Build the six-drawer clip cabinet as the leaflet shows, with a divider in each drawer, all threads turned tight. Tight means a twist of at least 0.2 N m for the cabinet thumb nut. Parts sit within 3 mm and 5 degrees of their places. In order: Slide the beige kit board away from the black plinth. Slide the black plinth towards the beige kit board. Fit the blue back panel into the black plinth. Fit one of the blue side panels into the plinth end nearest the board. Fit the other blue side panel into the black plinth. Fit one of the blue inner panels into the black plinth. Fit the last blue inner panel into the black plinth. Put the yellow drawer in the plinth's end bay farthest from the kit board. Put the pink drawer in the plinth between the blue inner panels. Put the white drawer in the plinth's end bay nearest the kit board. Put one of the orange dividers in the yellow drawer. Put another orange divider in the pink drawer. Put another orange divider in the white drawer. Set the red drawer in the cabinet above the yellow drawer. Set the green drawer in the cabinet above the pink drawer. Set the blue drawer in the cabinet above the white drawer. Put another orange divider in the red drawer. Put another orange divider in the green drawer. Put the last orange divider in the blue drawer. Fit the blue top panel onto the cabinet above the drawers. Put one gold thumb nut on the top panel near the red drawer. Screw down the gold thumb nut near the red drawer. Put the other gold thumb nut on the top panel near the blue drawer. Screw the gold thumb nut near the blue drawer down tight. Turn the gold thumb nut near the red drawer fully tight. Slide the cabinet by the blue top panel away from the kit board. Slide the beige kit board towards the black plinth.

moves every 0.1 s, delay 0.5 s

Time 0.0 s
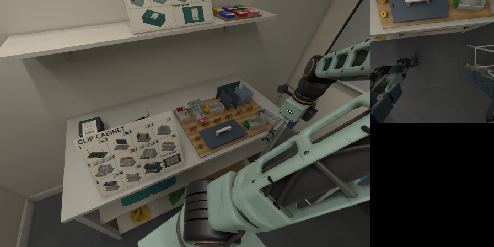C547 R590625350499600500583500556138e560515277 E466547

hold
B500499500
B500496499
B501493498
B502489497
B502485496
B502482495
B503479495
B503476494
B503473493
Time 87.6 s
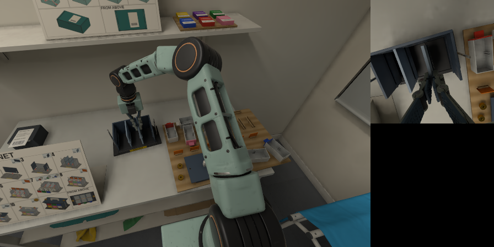C547 R439653385500600500595501532005e506546341 E488547

R500500501
R499501503
R499502504
R499503504
R499503504
R499504503
R499504501
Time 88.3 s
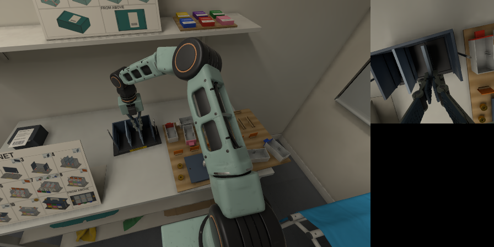C547 R439653386500600500595500532005e506547341 E488547

R499505500
R500505500
R500506500
R500505500
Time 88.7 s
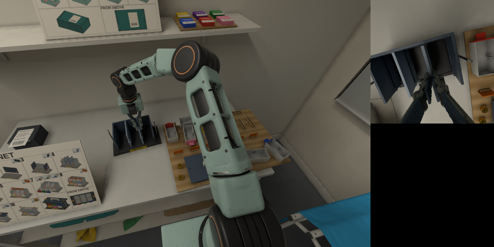C547 R439655387500600500595500532005e505549342 E488547

R500505500
R500504500
hold
hold
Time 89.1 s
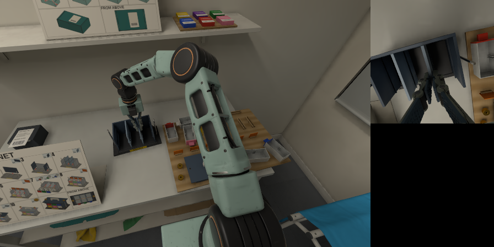C547 R438657387499600500595501532005e505550342 E488547

R500500500
hold
hold
hold
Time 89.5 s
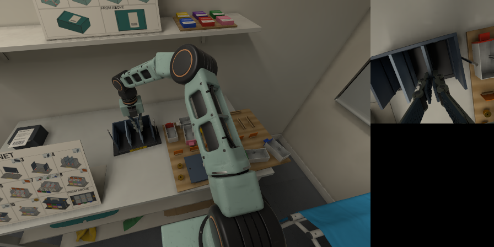C547 R438658388500600499595501532005e504551343 E488547

R500500500500500500514
hold
hold
hold
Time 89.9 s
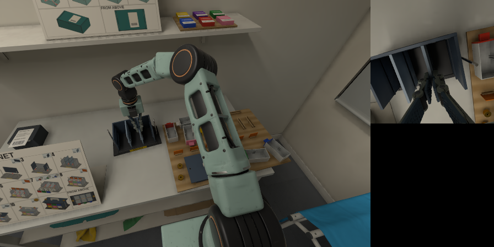C547 R438658387500600500595500532005e504550343 E488547

hold
hold
hold
hold
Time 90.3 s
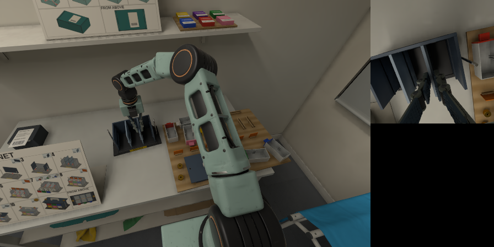C547 R438658387500600500595501532020e504550343 E488547

hold
hold
hold
hold
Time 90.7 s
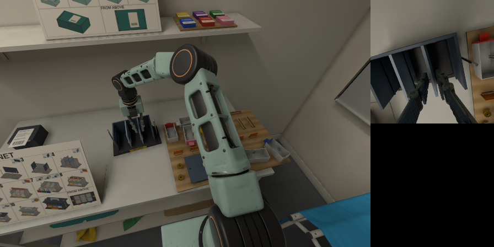C547 R438658387500600500595500532020e504550343 E488547

hold
hold
hold
hold
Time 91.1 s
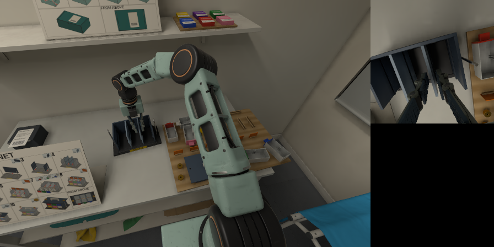C547 R438658387500600500595500532020e504550343 E488547

R500490500
R501478500500500500524
R506464500500503500500
R512458502500508499500
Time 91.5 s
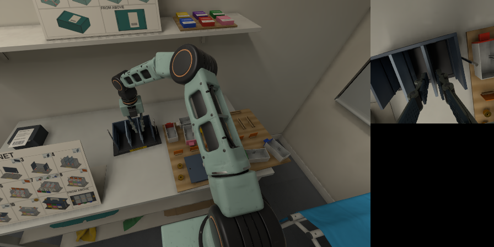C547 R438658387500600500595500532020e504550343 E488547

R528471504500518498500
R542490507500527497500e520482492
R550503508501532497500e522486494
R551508509502533497500
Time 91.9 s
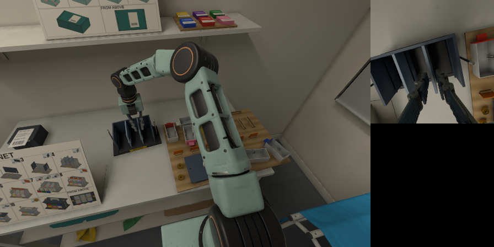C547 R439652387500600500595500532023e506545340 E488547

R551510508502534497500
R550509508502533498500
R550509508502532498500
R550509508503532497500
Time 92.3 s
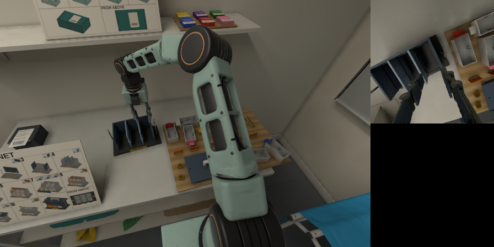C547 R455642390503600500600497495044e513537336 E488547

R550509508503533497500e511495497
R549509508504532497500e511497498
R551509508504533497500
R548511507504532497500
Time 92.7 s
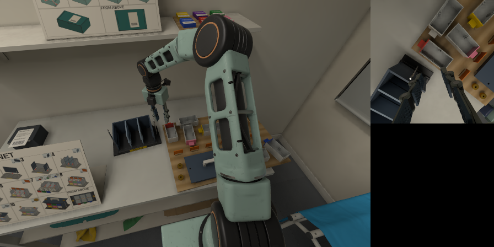C547 R477647394507600501585495448044e520532333 E488547

R542522507504528498500
R535532506504522498500
R522533503503513499500
R508526501501505499500
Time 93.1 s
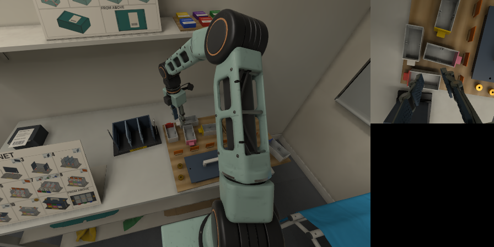C547 R496650397511599502555495417044e524531332 E488547

R501514500
hold
hold
hold
